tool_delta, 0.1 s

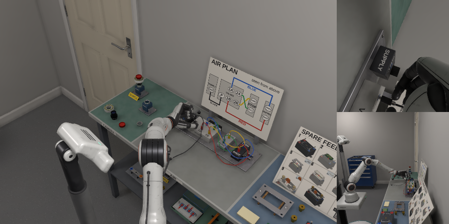R 136 1232 1321, 91 37 18, -20 1 98, 7, tips 25 46 154, 25 86 157, 9 63 98, -14 59 86, -31 57 79. Base. Camera 1307, -1 66 75, 100 1 0

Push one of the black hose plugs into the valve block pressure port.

R500500499500500500499t500501500i500500500m500500503r500501505l501500502 B500500500
